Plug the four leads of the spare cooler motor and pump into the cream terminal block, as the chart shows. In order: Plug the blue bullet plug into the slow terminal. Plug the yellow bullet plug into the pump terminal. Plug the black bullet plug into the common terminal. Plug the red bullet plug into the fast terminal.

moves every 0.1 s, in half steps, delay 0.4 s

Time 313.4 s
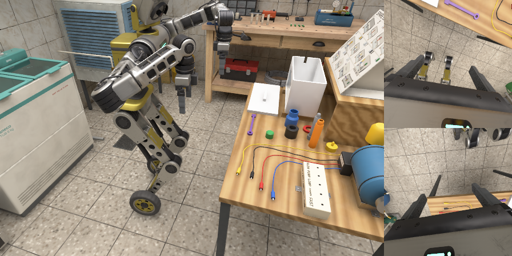C536 R492621451500600500517500599110e434595420 L533615522500600500483500401110e527567593

hold
B500500497
B500500490
B500500481
B500500471
R498500499 B500500461
L499500497 B500500453
R498500499 B500500445
B500500438
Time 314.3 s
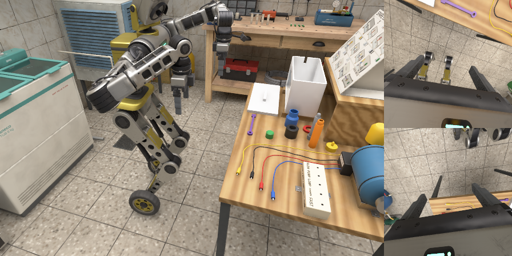C536 R488621449500600500520500598110e430595420 L532615518500600500479500402110e528567591

B500500432
B500500428
B500500424
B500500422
B500500420
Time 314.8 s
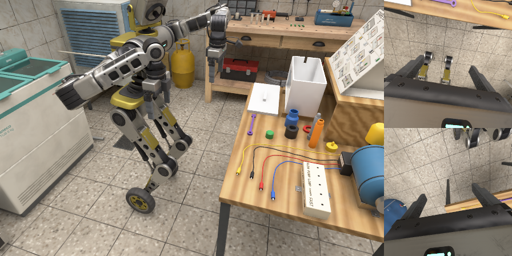C536 R466621440500600500540500592110e405594424 L523615499500600500460500408110e533567573

R497500501 B500500420
B500500421
R500500500 B500500423
B500500427
B500500432
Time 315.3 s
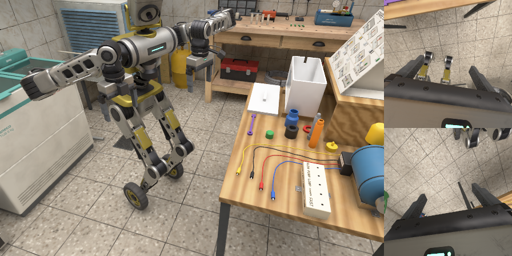C536 R432621437500600500565500576110e370594438 L504615476500600500435500424110e535567544

B500500437
B500500444
B500500452
B500500460
R503500499 B500500469
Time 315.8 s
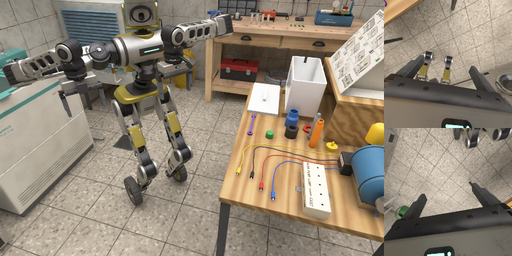C536 R401621442500600500583500555110e340594462 L481615460500600500416500445110e529567516

L502500501 B500500478
B500500488
B501500498
B503500508
B507500518
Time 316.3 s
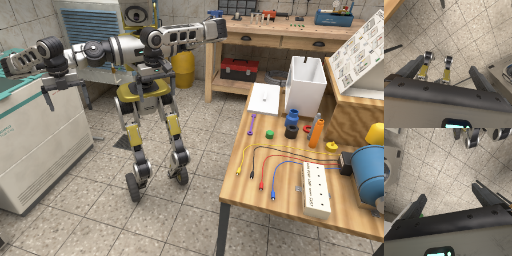C536 R384621449500600500591500541110e327594480 L466615455501600500409500459110e522567501

B512500528
R503500499 L503500499 B516501537
R504500498 B519501545
B522501552
L502500501 B526501559
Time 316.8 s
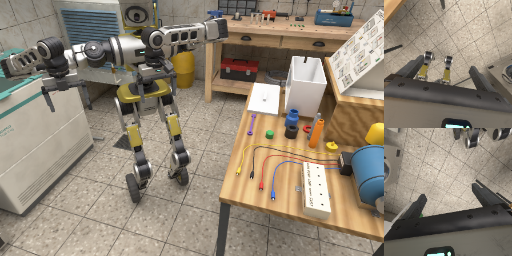C536 R387621446500600500590500543110e328595478 L469615454500600500410500457110e523567500

B528502566
B530502571
R502500501 B532502575
B533502578
B534503580
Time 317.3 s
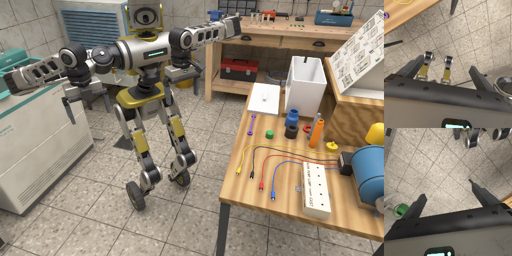C536 R415620428500600500580500560110e349596449 L493615451500600500420500440110e536567507

B534503580
B534502579
B533502578
B531502575
B530502570
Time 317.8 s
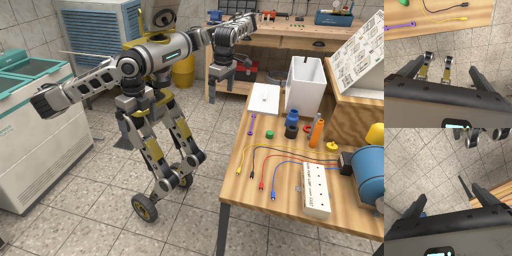C536 R461621412500600500559500581110e391596413 L530615457500600500441500419110e554567522

B528502565
B525502559
B521501552
B518501544
L498500499 B515500535
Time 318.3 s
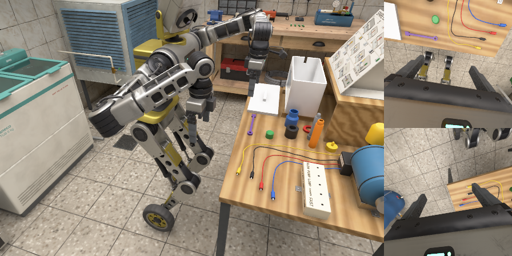C536 R509621410500600500534500594110e442596391 L562615472500600500466500406110e567567542

R498500499 B511500526
B507500516
L497500498 B503500507
L499500497
R498500499
